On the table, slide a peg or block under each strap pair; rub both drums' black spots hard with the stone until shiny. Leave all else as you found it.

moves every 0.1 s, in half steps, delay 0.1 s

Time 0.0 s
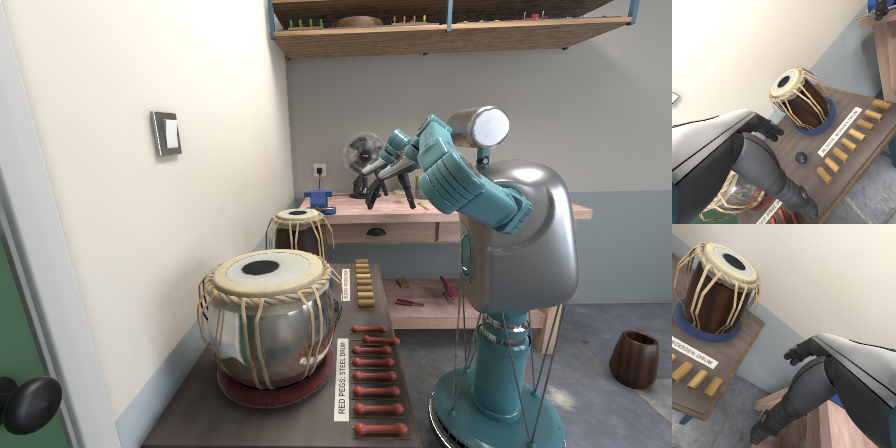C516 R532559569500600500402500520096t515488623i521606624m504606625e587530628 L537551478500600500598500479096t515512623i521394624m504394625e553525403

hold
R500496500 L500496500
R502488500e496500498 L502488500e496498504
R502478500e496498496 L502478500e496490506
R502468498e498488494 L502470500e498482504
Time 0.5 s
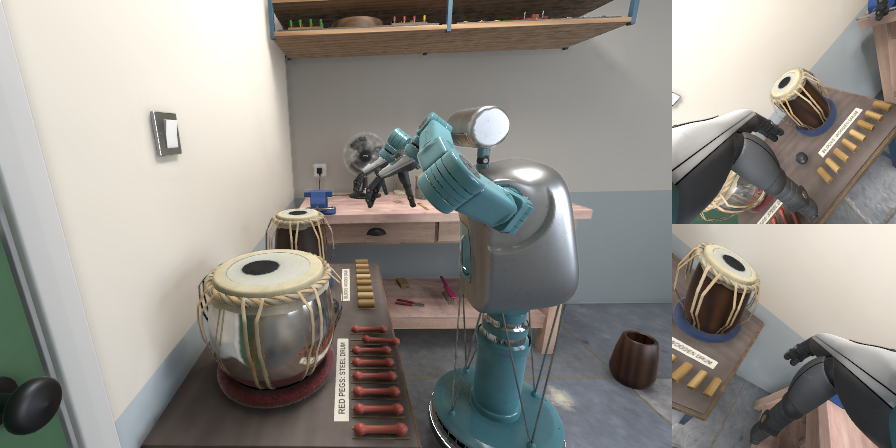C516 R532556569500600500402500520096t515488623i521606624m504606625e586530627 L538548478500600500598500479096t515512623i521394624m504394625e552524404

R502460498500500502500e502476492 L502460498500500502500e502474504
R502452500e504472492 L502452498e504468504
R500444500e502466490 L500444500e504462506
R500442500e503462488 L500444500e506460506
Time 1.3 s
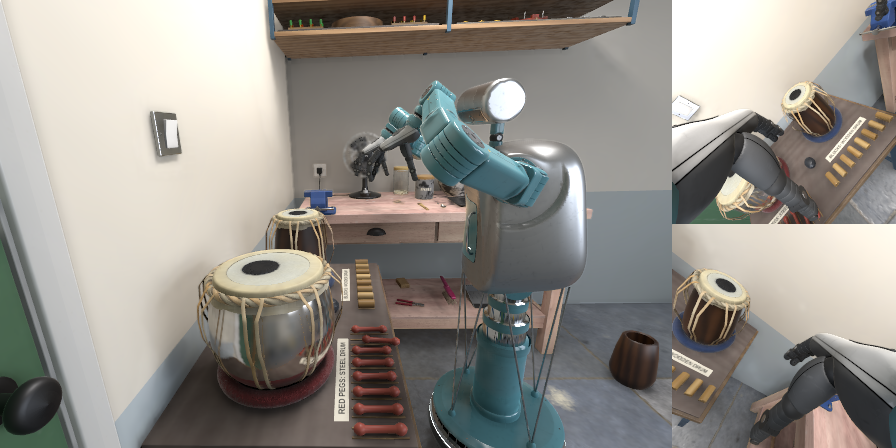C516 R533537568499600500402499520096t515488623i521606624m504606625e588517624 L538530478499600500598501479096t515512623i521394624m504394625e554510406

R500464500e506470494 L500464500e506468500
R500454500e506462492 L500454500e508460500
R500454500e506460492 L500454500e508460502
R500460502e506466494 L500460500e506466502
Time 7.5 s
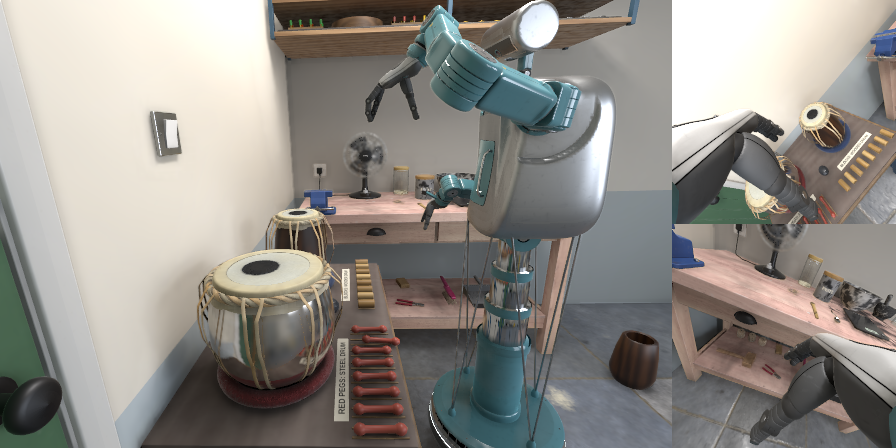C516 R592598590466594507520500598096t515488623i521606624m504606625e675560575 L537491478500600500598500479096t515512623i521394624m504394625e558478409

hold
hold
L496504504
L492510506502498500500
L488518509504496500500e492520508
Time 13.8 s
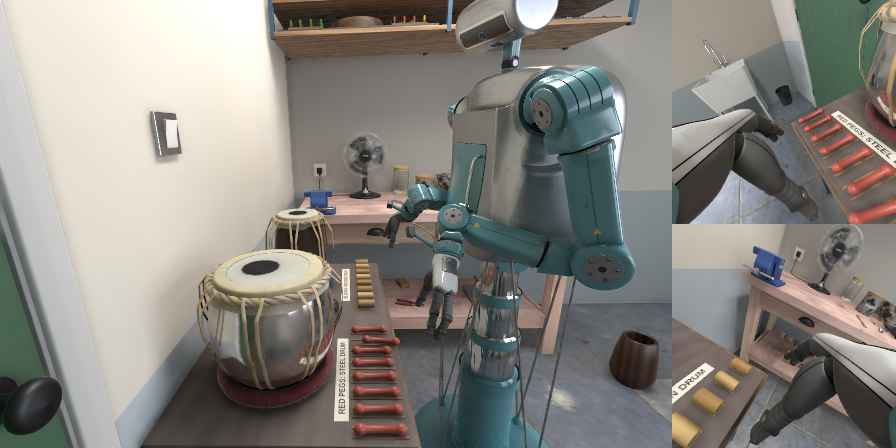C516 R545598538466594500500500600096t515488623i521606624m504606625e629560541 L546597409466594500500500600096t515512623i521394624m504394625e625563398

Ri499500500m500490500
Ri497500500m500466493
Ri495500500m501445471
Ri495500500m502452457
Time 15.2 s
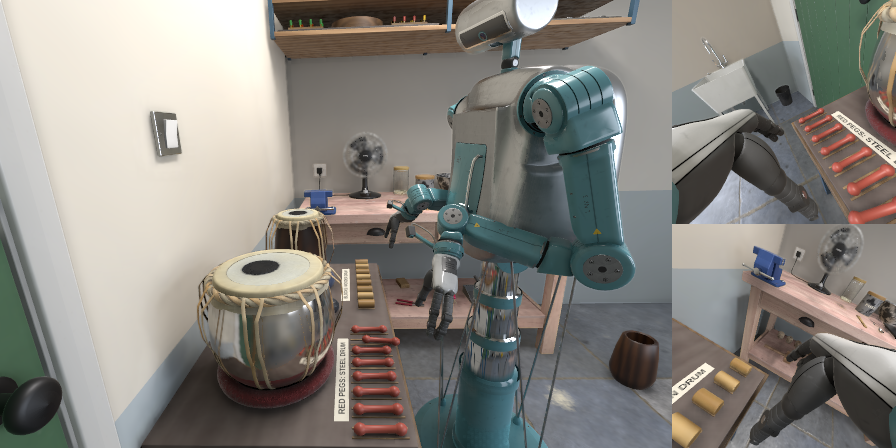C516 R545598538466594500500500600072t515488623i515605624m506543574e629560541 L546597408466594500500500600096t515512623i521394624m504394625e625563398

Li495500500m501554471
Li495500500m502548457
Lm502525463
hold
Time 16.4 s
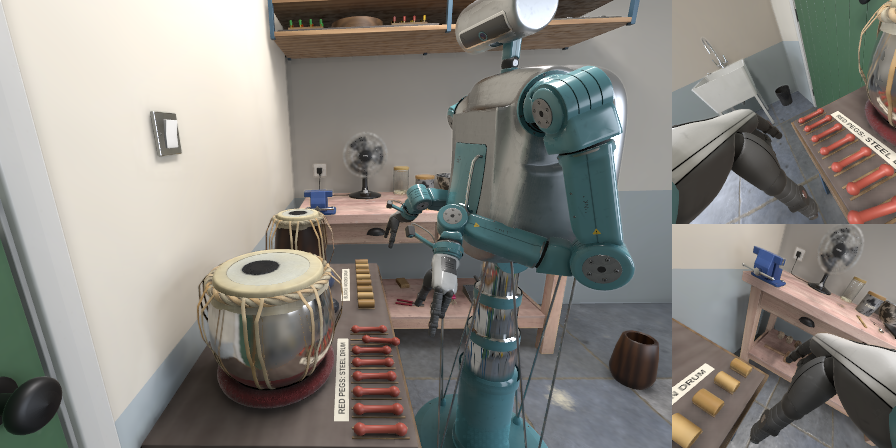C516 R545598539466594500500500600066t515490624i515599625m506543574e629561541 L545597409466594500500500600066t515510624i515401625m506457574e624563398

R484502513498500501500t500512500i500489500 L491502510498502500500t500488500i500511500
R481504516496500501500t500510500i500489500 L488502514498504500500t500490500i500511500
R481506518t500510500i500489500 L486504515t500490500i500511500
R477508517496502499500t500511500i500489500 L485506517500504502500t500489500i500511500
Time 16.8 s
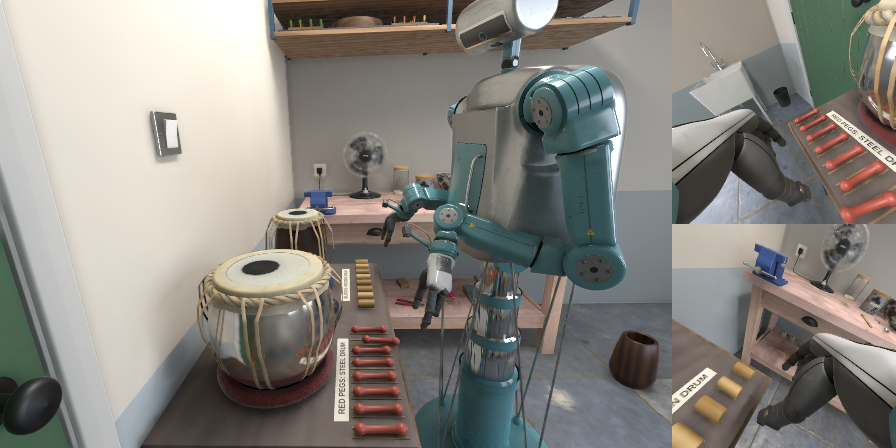C516 R541598542466594498500502600041t515506625i515580626m506543574e626561542 L543598412466594500502501600040t515494625i515420626m506457574e622564400

R477510519496502499500t500510500i500490500 L485508519498506501500t500490500i500512500
R477514519496502501500t500509500i500494500 L483510518498506500500t500491500i500512500
R477516519496500501500t500509500i500496500 L483512518498504500500t500491500i500506500
R479516517t500501499i500495499 L483514516500504500500t500490500i500505500
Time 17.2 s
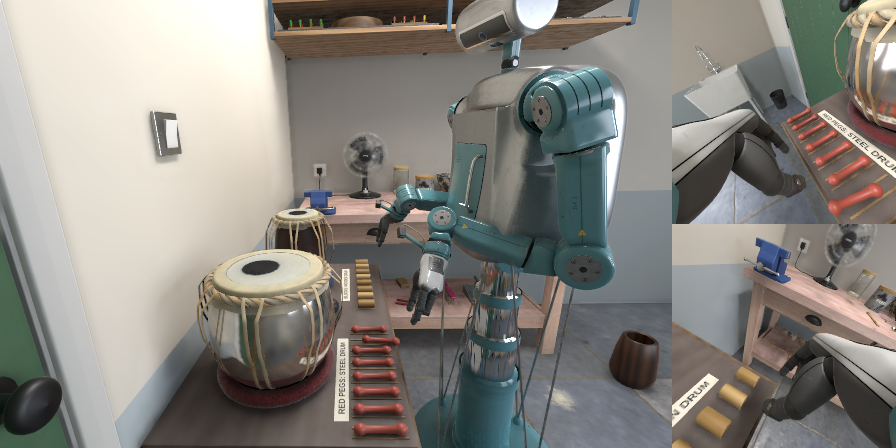C516 R536601546466594495501506600024t515518625i515571626m506543574e622562543 L539600415466594500506502600022t515482625i515432626m506457574e619565403

R479516517496500499500t501513497i502483496m500500498 L485516517500504500500t500489500
R479518517t500503500i500501500m500501500 L485516517498506501500t500492498i501512497m500500499
R480520515496502501500t500509499i500496499m500500499e484500513 L485516517t500498500i500501500m500499500
R481522516t499498501i499509501m500500501e485500511 L486518515500504500500t500499500m500500501
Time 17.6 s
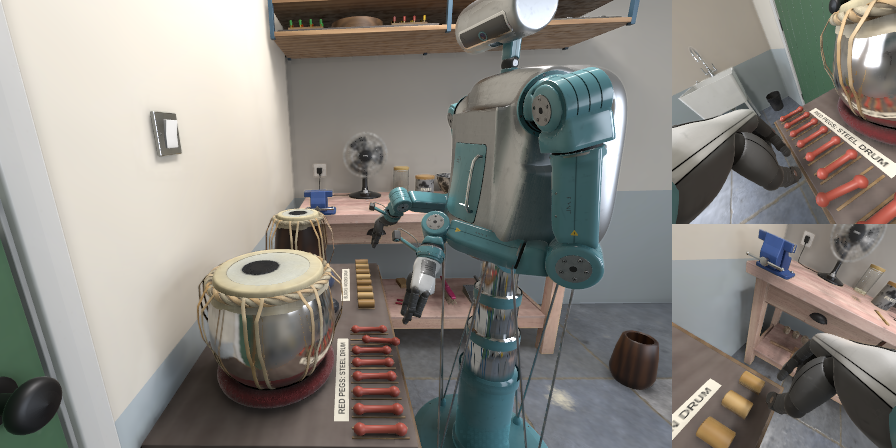C516 R531605549466594493501508600014t516525624i516565625m506544574e619562545 L536603419466594500509504600008t516472624i516440624m506457573e616565405

R481522516498500501500i499505501 L486518513500504500500i499495501
R482522514498500500500 L488520514498504500500
R482522512496500499500 L488520514498504500500
R484520513 L488520514
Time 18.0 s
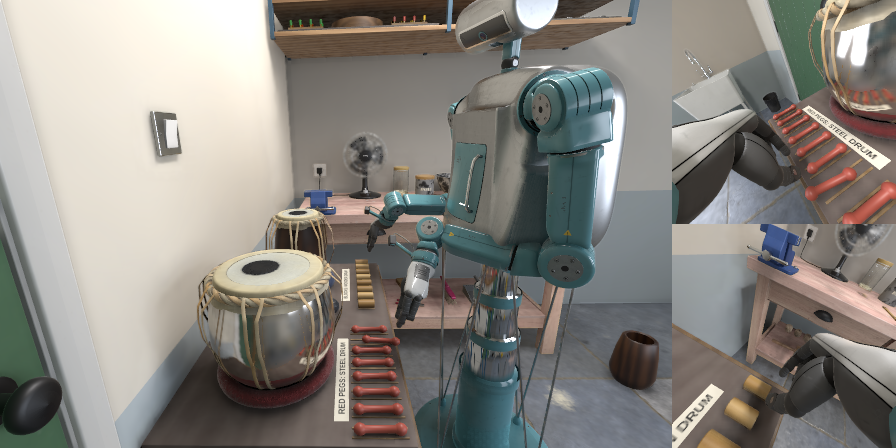C516 R528610552466594491501510599018t515524624i515570626m506543574e616563546 L534608422466594500512504599011t515472624i515435625m506457575e614566406

R487520511498500501500 L488520514500504502500
R489516510 L489520512
R492514508498500500500 L489520512500504500500e485502500
R492510506 L491518510
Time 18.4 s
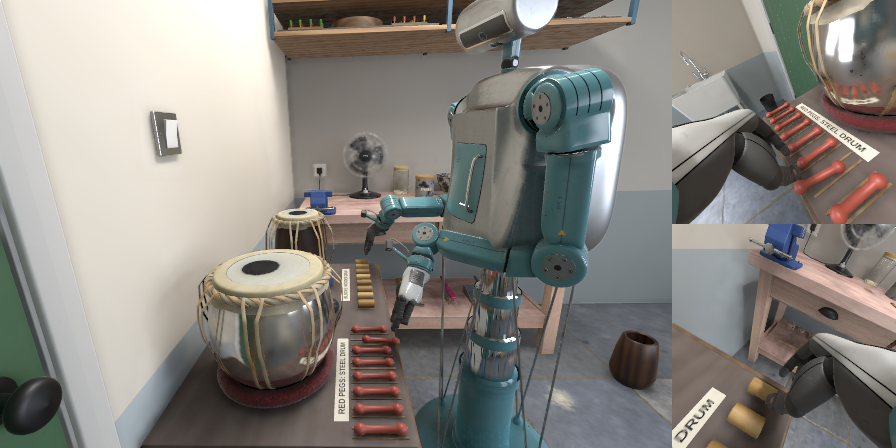C516 R525613554466593489501512599018t515524624i515570626m506543574e614563546 L531612424465594500514505599010t515472624i515435625m506457575e611566408

R495508505 L492516508498502500500
R498504501 L494514507
R500502500 L494510507500502500500
L495508505
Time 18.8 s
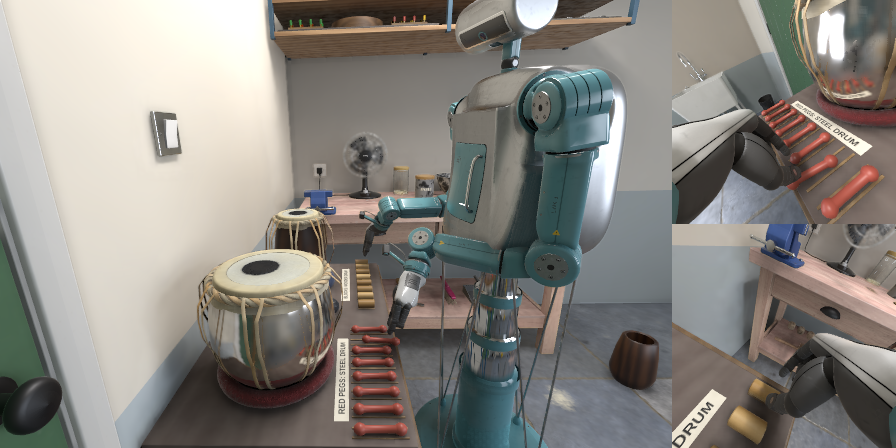C516 R525614555466593489501512599018t515524624i515570626m506543574e613563546 L530615426466594500515506599010t515472624i515435625m506457575e609566409

L497506503
hold
hold
L500500500
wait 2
R503514497500502502500 L503514503
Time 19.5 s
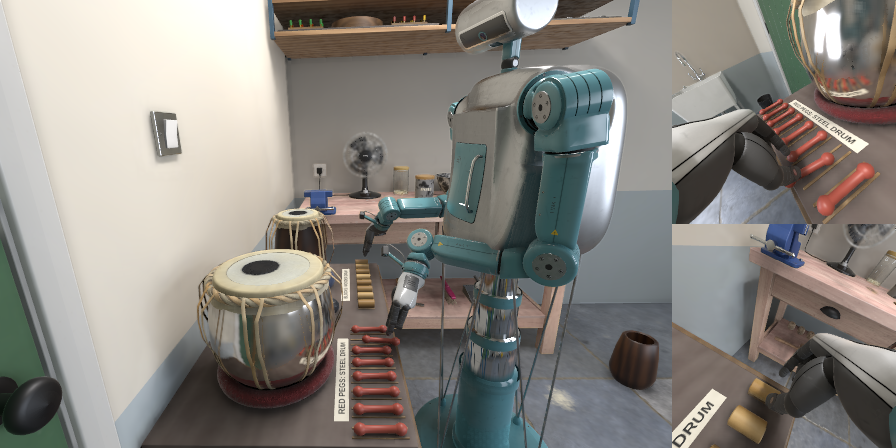C516 R525614554466593489501512599018t515524624i515570626m506543574e613563546 L529616426466594500516505599010t515472624i515435625m506457575e609566409

R506530493 L505530505
R505540495500502500500 L505540503
R502540499 L502538500
R500534500 L500532500
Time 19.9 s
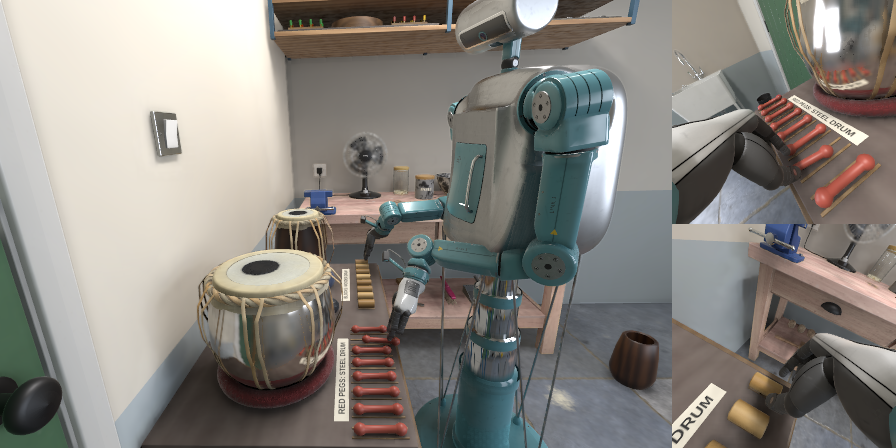C516 R525621554465593489502512599018t515524624i515570626m506543574e613564544 L530622427466594500516506599010t515472624i515435625m506457575e609566410

R500524500e495500503 L500524500
R500512500 L500512500
hold
L499510498498500500500
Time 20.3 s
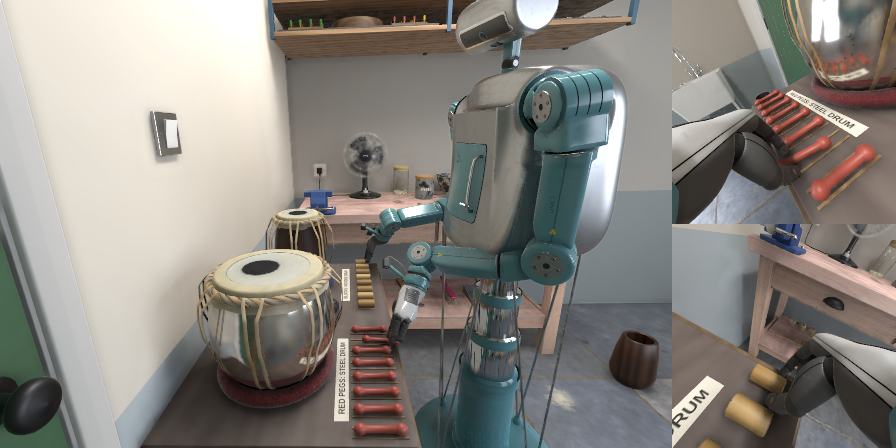C516 R526625554465593490503512599018t515524624i515570626m506543574e613564544 L530625427465594501516505599009t516470624i515435625m506457575e608566410

R498500500
Lt499501501
Rt500505500i500494500 Lt499496500i500505500
hold
Rt500505500i500499500 Lt500496500i501506500
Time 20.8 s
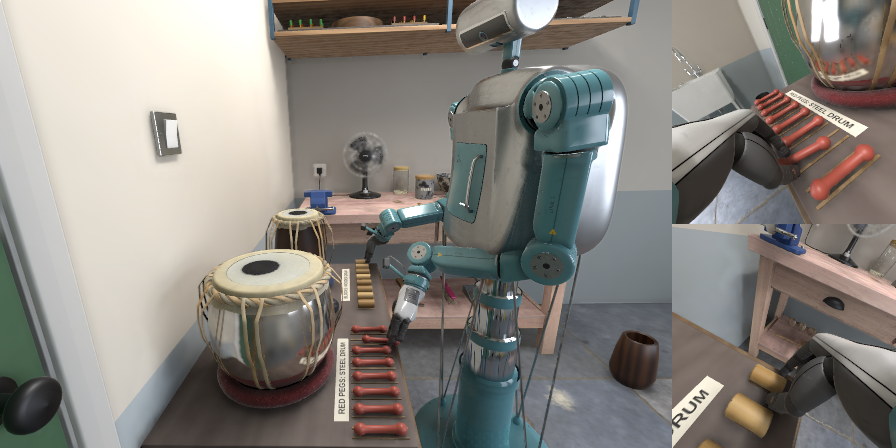C516 R526625554465593490503512599014t515527624i515568626m506543574e613564544 L530625428465594501516505599006t515469624i515439626m506457575e608566410

Rt500501500i500496499 Lt500496500i501506500
Rt500503499i501492498m500500499 L500510494t500496500i501506500
Rt501508498i502486497m500500497 Lt500495500i501506500
Rt501513496i502481495 Lt500496499i500504499
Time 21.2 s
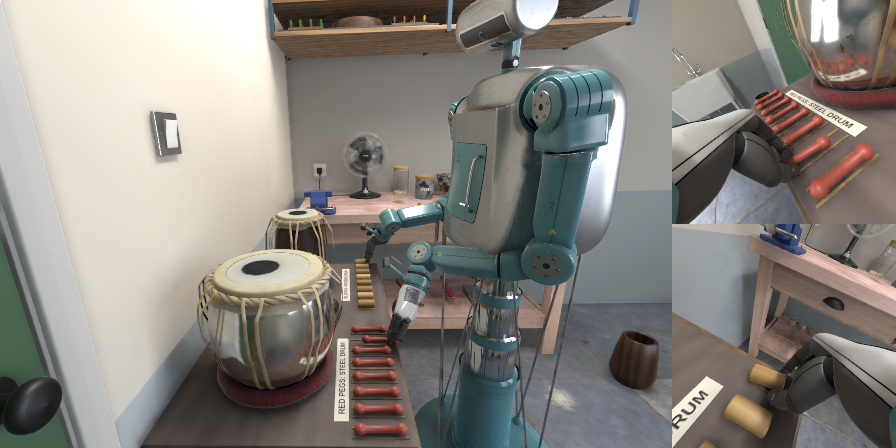C516 R526625554465593490503512599010t515531624i515567626m506543573e613564544 L530624428465594501516505599003t515468625i516444626m506457575e608566410

Ri502482495m500500497 Lt501490497i501509496m500500498
Rt501511497i503482495m500500497 Lt501485495i502514494m500500497
Rt501509497i503482494m500500497 Lt502483494i503514494m500500497
R498486493m500500497 L500496494t501482494m500500497
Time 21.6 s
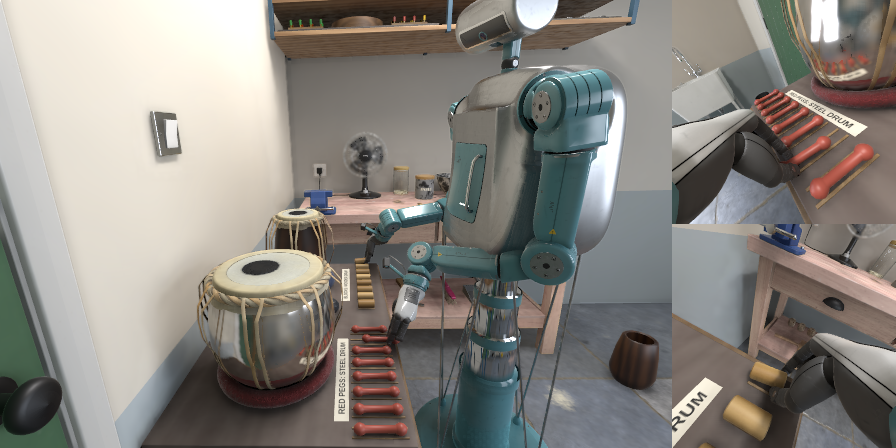C516 R526625554465593490503512599007t516534623i515567626m506543569e613564544 L530625428465594501516505599001t516468624i516446625m506457572e608566410

R498462493498500500500m500500497 L500470494500498500500m500500497
R494442492491504504500t500510497m500500497 L499444489507496504500i501515494m500500497e512498485
R490438491482510508500t500508498i502491498m500500497 L503434480519490507500t503484495i501515494m500500497e523498473
R485442486474516512500t500505499i501495499m500500497 L504438470529484509500e524498461
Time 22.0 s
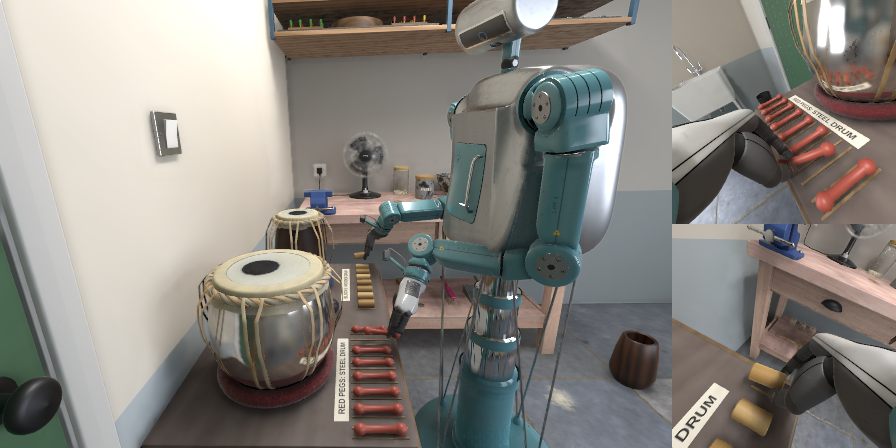C516 R524615552462591485505518598008t516531623i516563625m507544565e613563545 L530615425463593505512499599000t513466624i516445625m506457568e611566407

R481446479470518513500m500501498 L502446468534482511500t505484495m501500497e521498452
R479452478467518514500t500505499 L501450465534482511500e514496446
R480456480469518515500e492502492 L500454467534482511500m500500497e505492439
R480460480470518513500e491500504 L498456468534482511500e506490444
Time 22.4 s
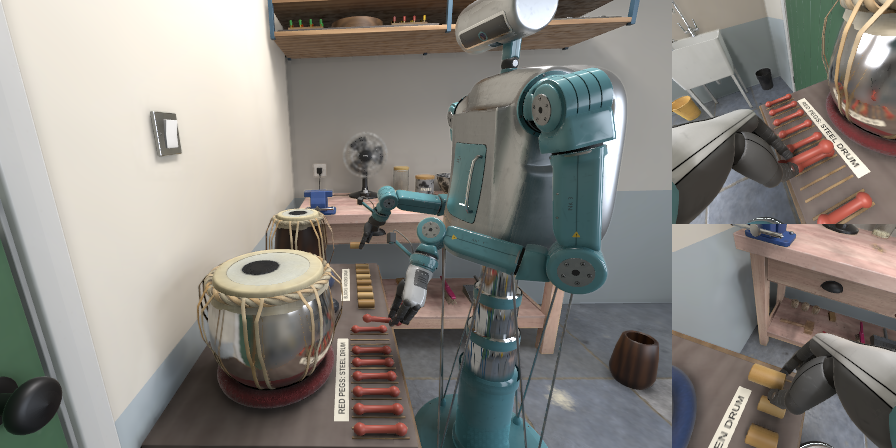C516 R520604548451582471515540590009t516530624i516564625m507544563e612564542 L530604419454586522500475597001t515467624i516445625m507456565e614565396

R481462479470518513500e491500504 L496458468534484511500e514490460
R481466479467516514500e494502500 L495462470534484511500t503484495m500499498e523492475
R481468479467516514500e495500503 L493464469532482510500
R481470479469518515500e496500501 L491468469532482510500
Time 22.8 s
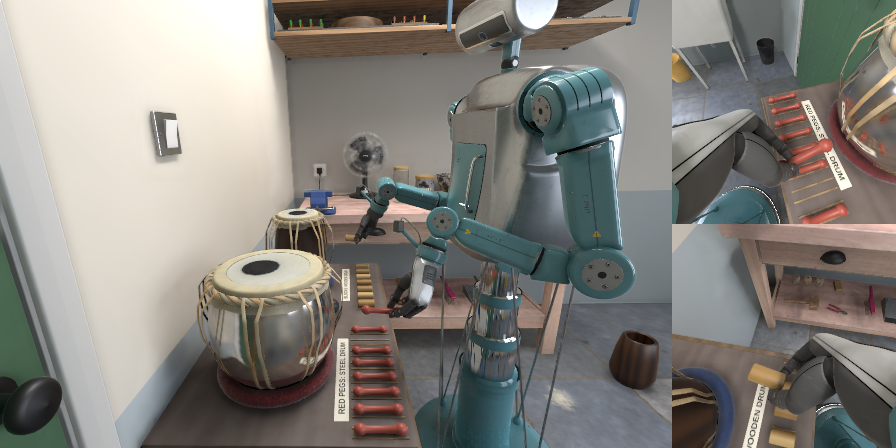C516 R515596543439569461520561576009t516530624i516564625m507544563e611564543 L529596413444575536492452587001t515466624i516445625m506455563e618563390

R481474479470518513500e497500497 L490470468534482511500
R481478477468518512500e499500498 L488474468534482511500
R481480477469516515500e501500504 L485476469534484511500
R481482477469516515500e504498507 L485478469534484513500
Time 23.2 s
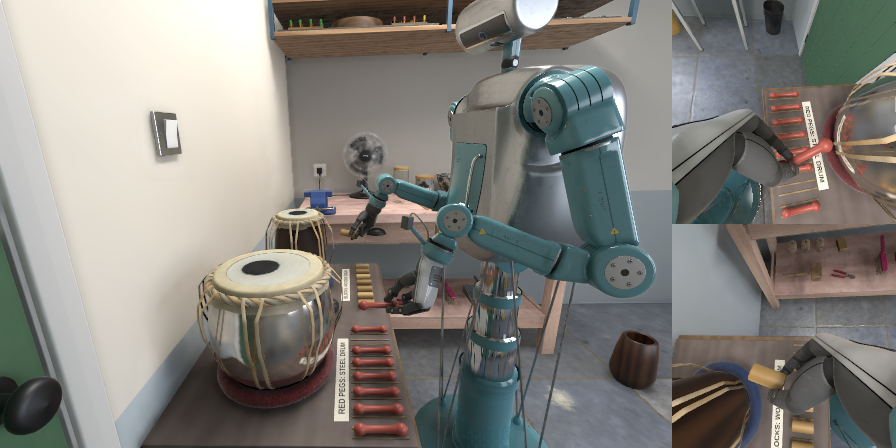C516 R511591538427553456522578558009t516530624i516564625m507544563e610564542 L526589407434560545486431571001t515466624i516445625m506455563e622562387

R481486477469518515500e504500499 L483480471534482513500
R481488477468518512500e504502491 L481484470534482511500
R481492477468518512500e506502491 L479488470534482511500
R479494476469518515500e507500489 L478488472532482510500
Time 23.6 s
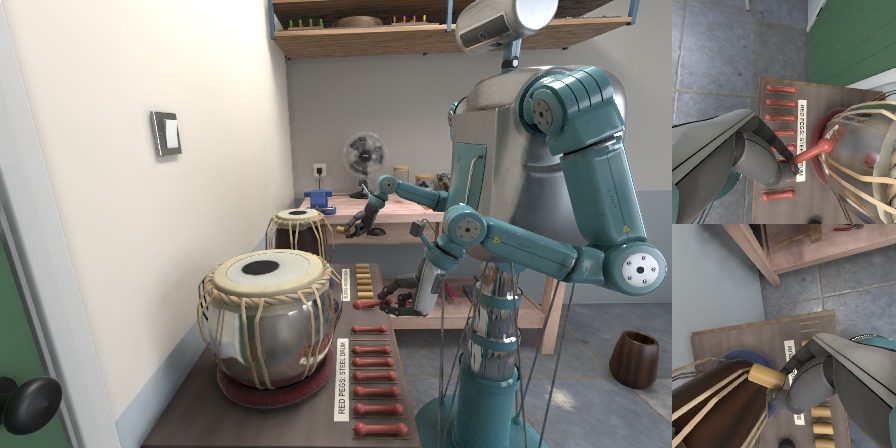C516 R506587533417535456520591536009t516530624i516564625m507544563e611564542 L521585401423542549485414550001t515466624i516445625m506455563e624561387

R479496476469518515500 L478492472532482510500
R474498473472514513500 L474494473534482511500e497500495
R459500467477512511500 L472498472534482511500e496500491
R452502463486508507500 L464498478531484510500
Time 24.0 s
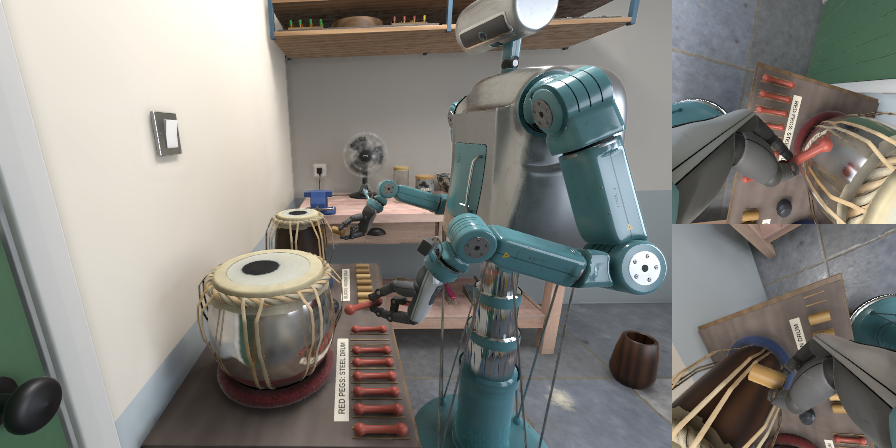C516 R500586527410518460513598515009t516530624i516564625m507544563e610566535 L516583395415524547487404525001t515466624i516445625m506455563e624561386

R455500468 L452500494527486509500
R469500478 L448500511519492507500
R486500490t500506498i500495499 L452500525e458510510
L467500523e469504498
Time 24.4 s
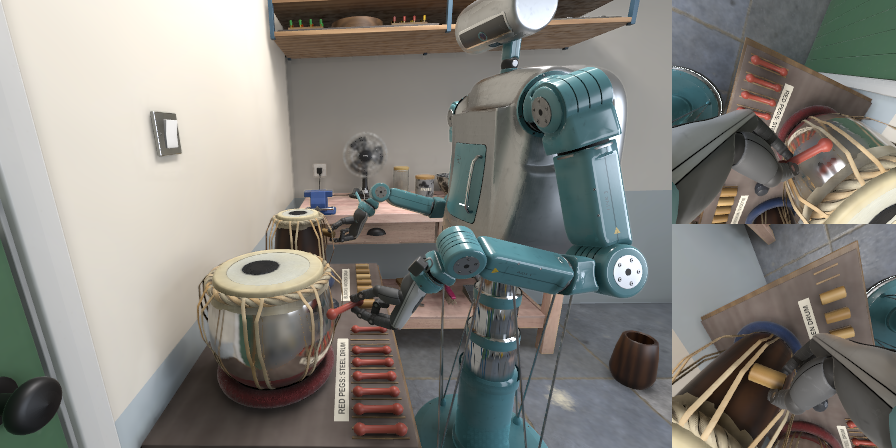C516 R493586522409516461512598512009t516530624i515564625m507544563e604566531 L506582396411513544490401511001t515466624i516445625m506455563e616563389

R500500500 L485500511e485500494
hold
hold
hold
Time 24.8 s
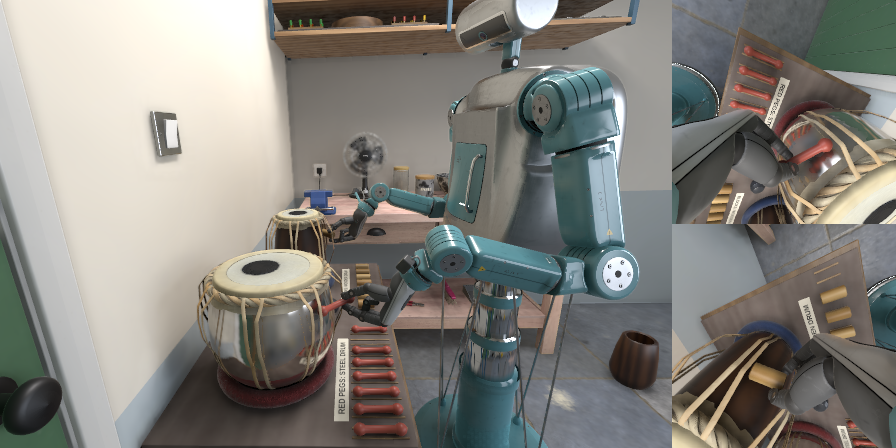C516 R493586522409516461512598512009t516531623i515565625m507544563e604566531 L504582398411514544490401511001t515466624i516445625m506455563e615563388

hold
hold
hold
R501500502
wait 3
R498500493500510500500 L500498506502498500500
R496500491500518500500 L503498511
